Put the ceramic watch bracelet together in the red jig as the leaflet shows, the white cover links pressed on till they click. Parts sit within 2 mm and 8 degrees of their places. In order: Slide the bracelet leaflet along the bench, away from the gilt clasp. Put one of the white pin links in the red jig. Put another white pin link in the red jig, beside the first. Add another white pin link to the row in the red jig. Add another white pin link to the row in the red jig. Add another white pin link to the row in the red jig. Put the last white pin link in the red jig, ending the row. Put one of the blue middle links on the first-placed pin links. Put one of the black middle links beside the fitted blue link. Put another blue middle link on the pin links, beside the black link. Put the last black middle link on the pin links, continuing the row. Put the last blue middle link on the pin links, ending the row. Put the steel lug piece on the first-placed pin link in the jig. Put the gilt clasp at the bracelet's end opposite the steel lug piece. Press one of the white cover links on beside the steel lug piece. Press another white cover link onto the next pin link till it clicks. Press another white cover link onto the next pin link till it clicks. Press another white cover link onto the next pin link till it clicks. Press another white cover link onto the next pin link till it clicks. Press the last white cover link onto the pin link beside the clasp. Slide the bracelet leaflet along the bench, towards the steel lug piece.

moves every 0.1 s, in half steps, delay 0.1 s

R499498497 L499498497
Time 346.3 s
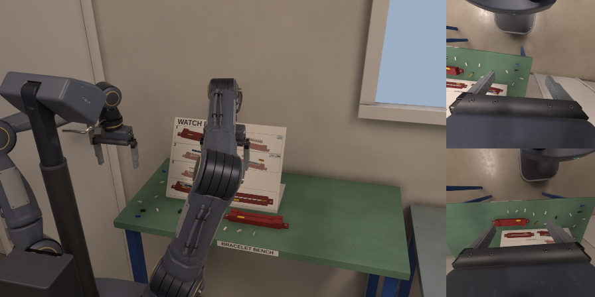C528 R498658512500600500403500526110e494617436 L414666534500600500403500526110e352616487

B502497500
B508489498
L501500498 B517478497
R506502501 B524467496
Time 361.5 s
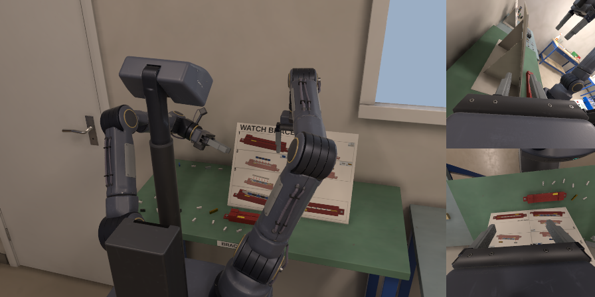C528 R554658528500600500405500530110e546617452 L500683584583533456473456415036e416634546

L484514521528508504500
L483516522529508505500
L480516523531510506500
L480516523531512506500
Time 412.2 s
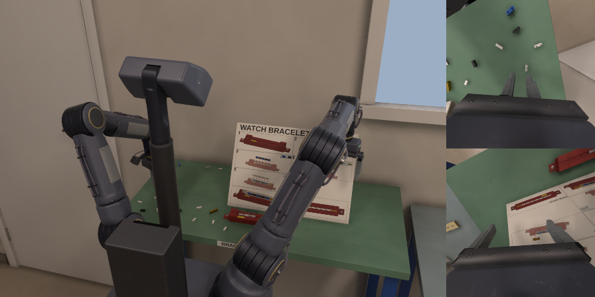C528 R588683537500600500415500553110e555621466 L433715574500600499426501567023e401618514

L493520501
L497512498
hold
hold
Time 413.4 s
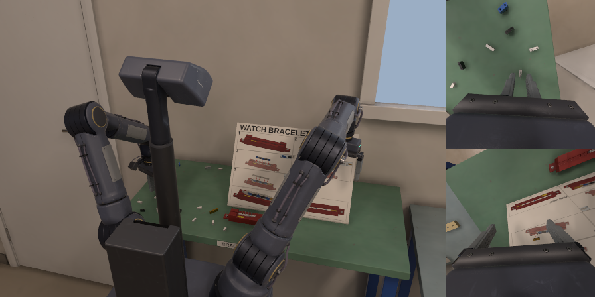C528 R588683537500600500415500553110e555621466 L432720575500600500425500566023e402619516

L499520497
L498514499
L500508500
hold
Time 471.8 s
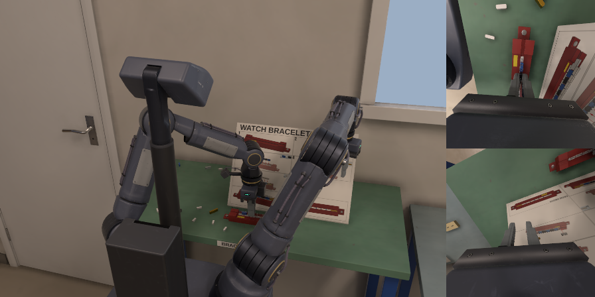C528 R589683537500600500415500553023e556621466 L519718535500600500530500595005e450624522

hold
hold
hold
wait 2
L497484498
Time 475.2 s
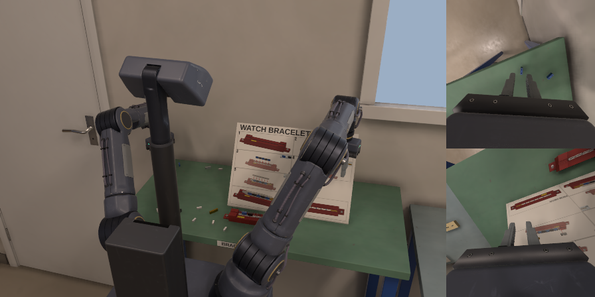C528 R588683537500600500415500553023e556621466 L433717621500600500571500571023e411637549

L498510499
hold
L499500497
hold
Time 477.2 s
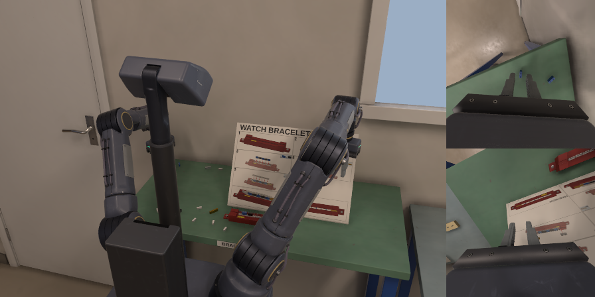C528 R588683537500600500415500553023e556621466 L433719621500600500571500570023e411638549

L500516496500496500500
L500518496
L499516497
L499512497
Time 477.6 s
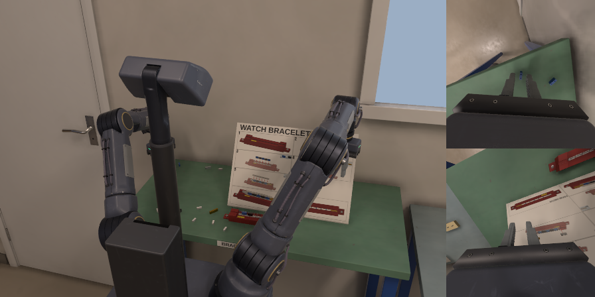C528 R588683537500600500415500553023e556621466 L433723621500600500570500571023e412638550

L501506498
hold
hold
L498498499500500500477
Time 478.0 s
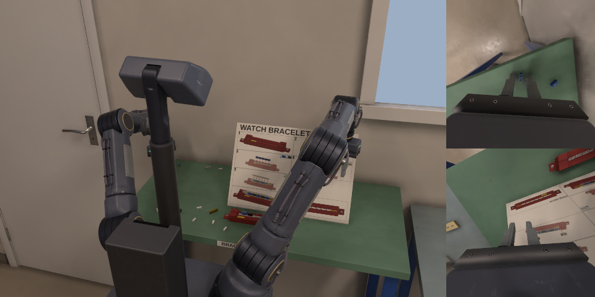C528 R588683537500600500415500553023e556621466 L433724621500600500570500571023e412639550

hold
hold
hold
hold
hold
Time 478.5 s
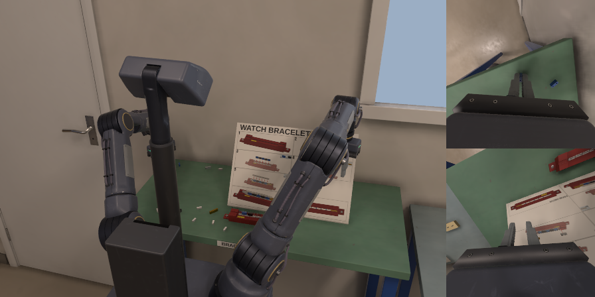C528 R588683537500600500415500553023e556621466 L433724621500600500570500571005e412639550

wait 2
L499484497
L501466494500498500500
L510450483501496498500
L522444466500494500500
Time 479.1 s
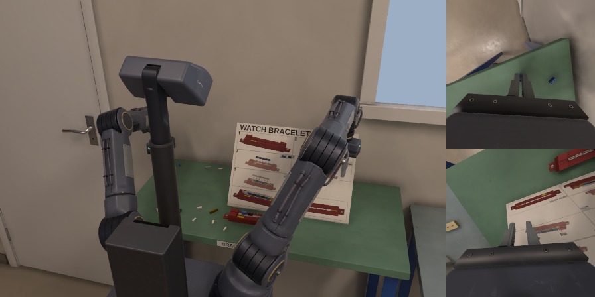C528 R588683537500600500415500553023e556621466 L434718619500600500569500573005e411636548

L537452443500490500500
L548466424500490500500
L553482415498490499500
L558492411498488499500
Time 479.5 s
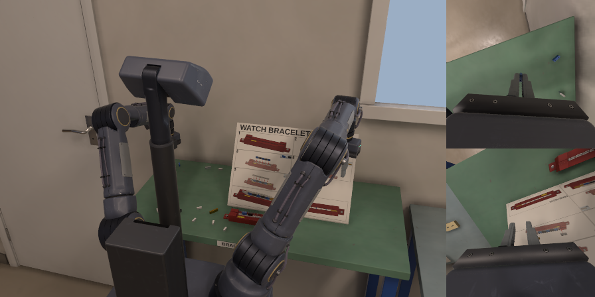C528 R588683537500600500415500553023e556621466 L444711605500600501563500577005e412627537

L557498413498488499500
L557498413500490500500
L558498414500490500500
L561498413498490499500
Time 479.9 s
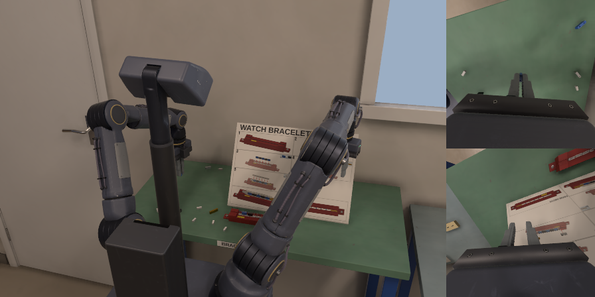C528 R588683537500600500415500553023e556621466 L457710586500600501557500582005e413622528

L565498415498490499500
L566498420500488500500
L570498422500488500500
L574500427498490499500
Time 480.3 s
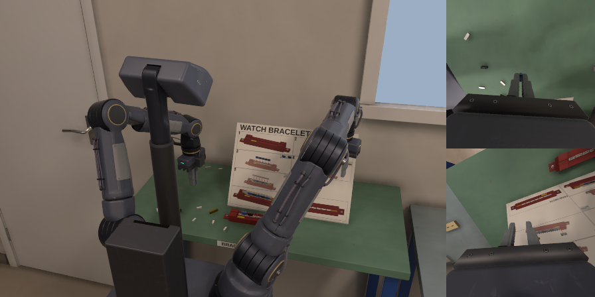C528 R589683537500600500415500553023e556621466 L472710569500600501549500587005e416619524

L579500430498490499500
L582498434500490500500
L581498438500490500500
L585498440500488500500
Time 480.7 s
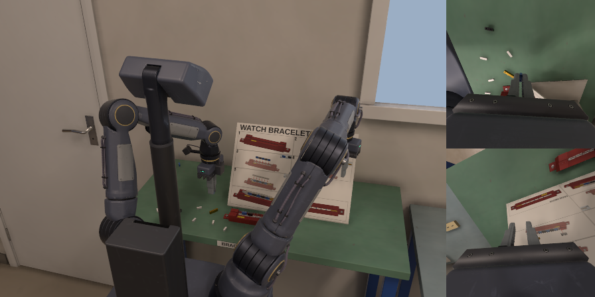C528 R589683537500600500415500553023e556621466 L490710555499600500543500590005e426619523

L585500443500488500500e564504493
L584500442498490499500
L581498443499490497500
L574500448501490498500
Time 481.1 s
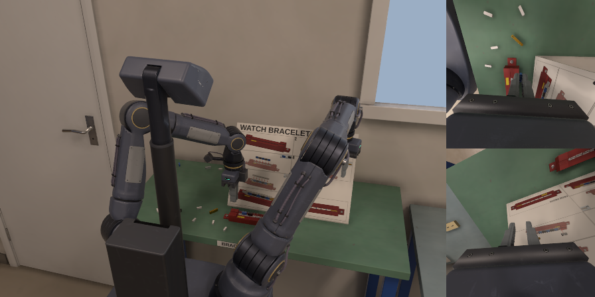C528 R589683537500600500415500553023e556621466 L508710543499600500535500594005e440621522

L565502454500492500500
L553502463500494500500
L539506472
L523508481501498498500
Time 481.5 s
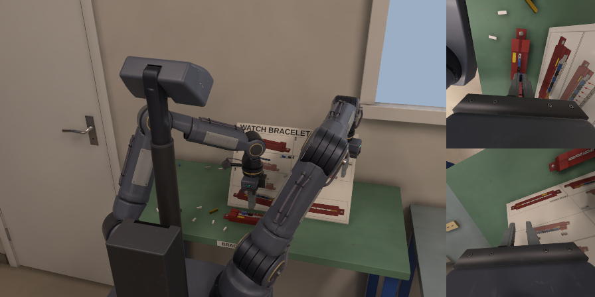C528 R589683537500600500415500553023e556621466 L521711535499600500530500595005e450623520

L509508492
L500508496
hold
hold
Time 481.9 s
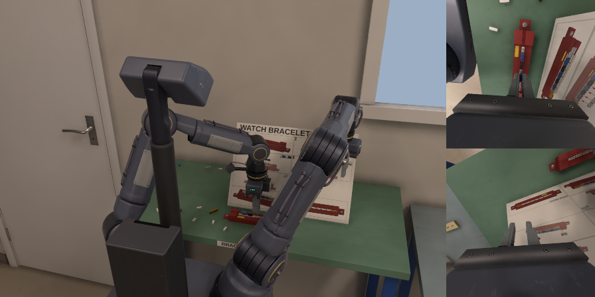C528 R589683537500600500415500553023e556621466 L522713533500600500530500596005e451624520

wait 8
L497500501
hold
hold
L497498498
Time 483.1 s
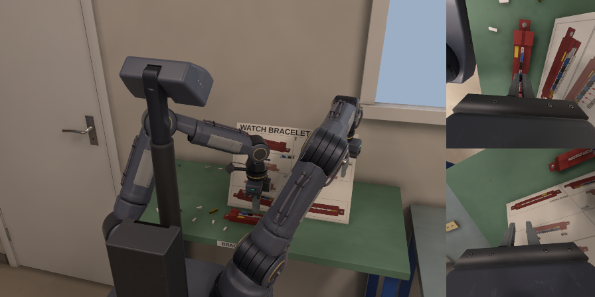C528 R589683537500600500415500553023e556621466 L522713534500600500530500596005e451624520

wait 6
L497500498
L497504498
L497506498
L498506499
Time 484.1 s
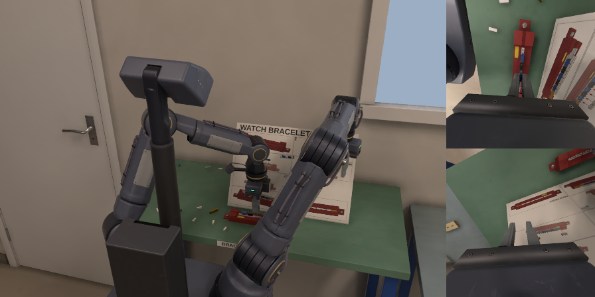C528 R589683537500600500415500553023e556621466 L522714533500600500530500595005e451624520

L498506499
L498506499
L497504498
hold
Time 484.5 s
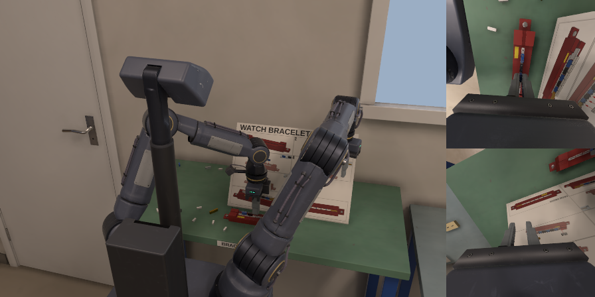C528 R589683537500600500415500553023e556621466 L522716533500600500530500596005e452624520

hold
hold
L498504499
L498508499
L497510498
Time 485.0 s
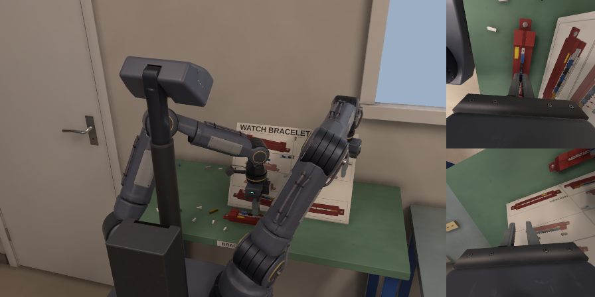C528 R589683537500600500415500553023e556621466 L522716533500600500530500596005e452624521

L497510498
hold
L497502501498500499518
hold
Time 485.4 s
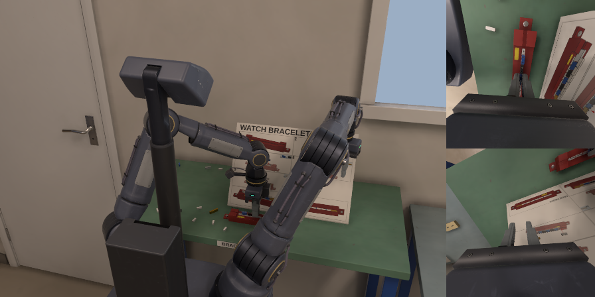C528 R589683537500600500415500553023e556621466 L522718533500600500530500596005e453625521

L498500499500500500500
hold
hold
hold
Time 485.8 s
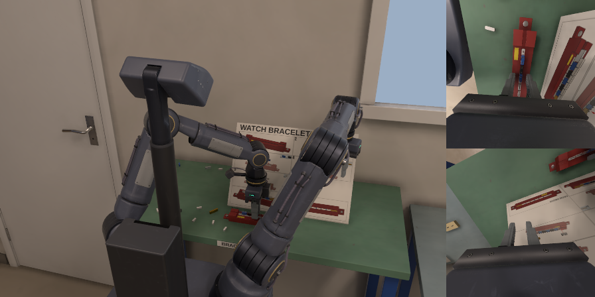C528 R589683537500600500415500553023e556621466 L522718534500600500530500596023e453625521

R504498489500502500500 L497482498
R515498478500504500500 L496468500500498500500
R527498465500508500500 L483466502500490500500
R536498454500510500500 L468472505500480500500
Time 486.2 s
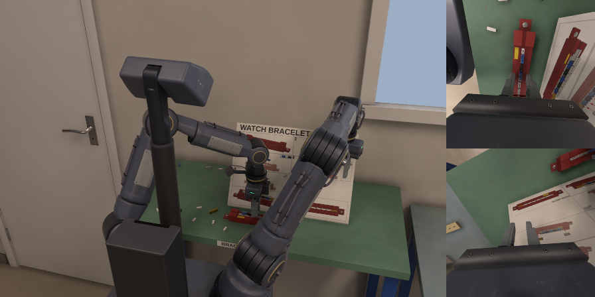C528 R591683534500600500417500555023e555621464 L521714534500600500528500596023e450623520

R540498447500512500500 L453480510500472500500
R544498442500514500500 L441486515500466500500
R541498448500512500500 L436494516500464500500
R535498455501510498500 L436496516500464500500
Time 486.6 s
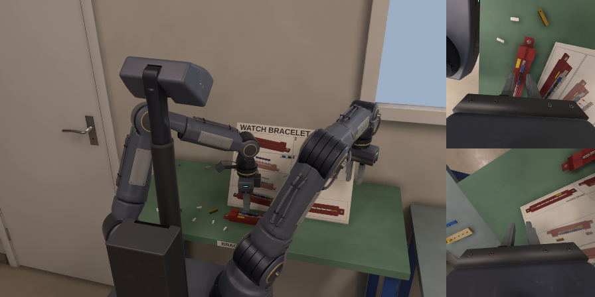C528 R601683523500600500422500563023e554620460 L511711536500600500507500600023e441619518

R526498466501506498500 L437498514500464500500
R516498477 L437498514500464500500
R508498486 L437498514500466500500
R505498491 L437498514500466500500
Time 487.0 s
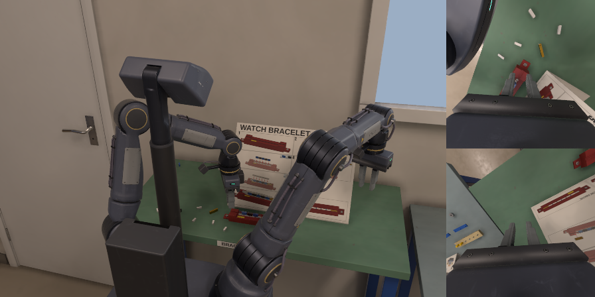C528 R606683517500600501424500565023e553620458 L498710540500600500480500598023e430617515

L436500516502466501500
L437500514502466501500
L437498514500466500500
L438498515500464500500
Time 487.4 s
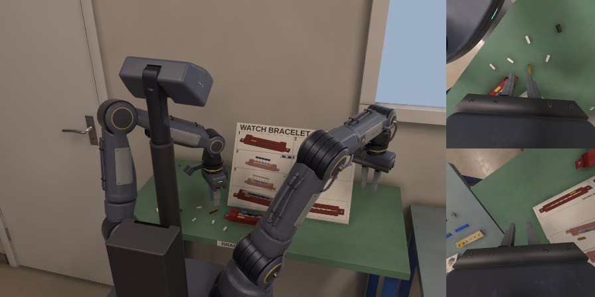C528 R607683516500600501424500565023e554620458 L485710543500600500456500590023e421615512

L437500514499464502500
L438502515499466502500
L436504516500466500500
R497498498500502500500 L437506514500466500500
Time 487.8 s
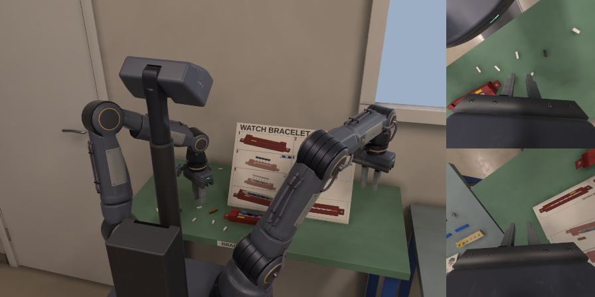C528 R607683516500600500424500565023e554620458 L471711547500600500434500575023e412615509

L440510512500466500500
L447514511500468500500
L457520510500472500500
L468522507502478501500
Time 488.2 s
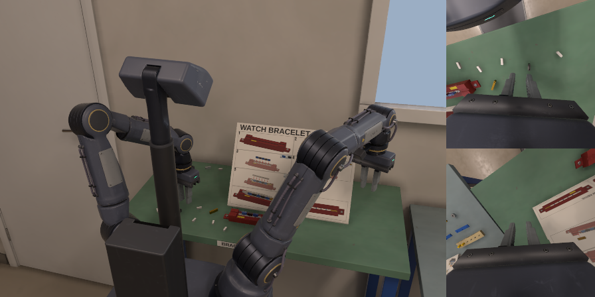C528 R606683516500600500425500566023e554620458 L459714550501600500417501556023e407615507

L480524503502486501500
L491522500500492500500
L496516500
L498510499
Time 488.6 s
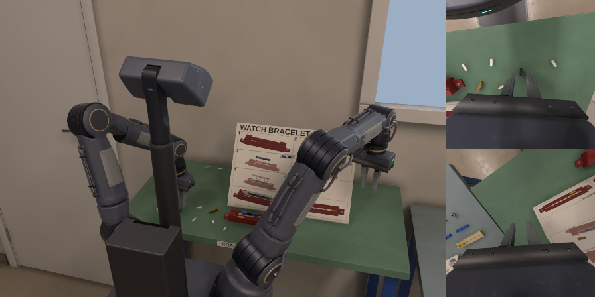C528 R607683516500600500425500566023e554620458 L456719550500600500412500547023e408615508

hold
hold
hold
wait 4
L498506499500504500500
